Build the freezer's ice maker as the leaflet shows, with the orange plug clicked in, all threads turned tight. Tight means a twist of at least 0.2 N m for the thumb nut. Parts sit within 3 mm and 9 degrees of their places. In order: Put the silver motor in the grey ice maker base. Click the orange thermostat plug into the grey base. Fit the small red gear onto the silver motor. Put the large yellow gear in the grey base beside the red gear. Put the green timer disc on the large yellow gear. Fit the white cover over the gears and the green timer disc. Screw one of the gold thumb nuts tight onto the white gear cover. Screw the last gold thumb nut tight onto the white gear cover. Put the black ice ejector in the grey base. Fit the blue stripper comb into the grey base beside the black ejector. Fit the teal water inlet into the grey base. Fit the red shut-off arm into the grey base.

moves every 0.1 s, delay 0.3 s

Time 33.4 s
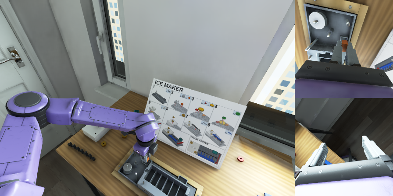C539 R646606241535593512531500405094e602575157 L493650328500600500556500583015e413571321

L500506499500499500500
L500511498
L500516498
L500516499
L500512500
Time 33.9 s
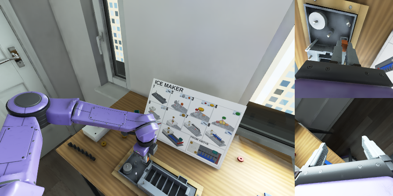C539 R646606241535593512531500405094e602575157 L493651328500600500555500583015e413572321

hold
hold
L500502500
hold
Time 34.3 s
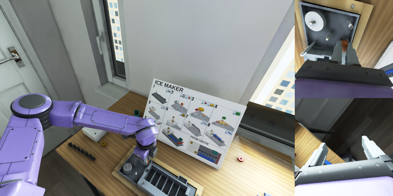C539 R646606241535593512531500405094e602575157 L493656327500600500555500584015e414573322

hold
L500505500
L500508500
L500511500
L500513500
L500514500
hold
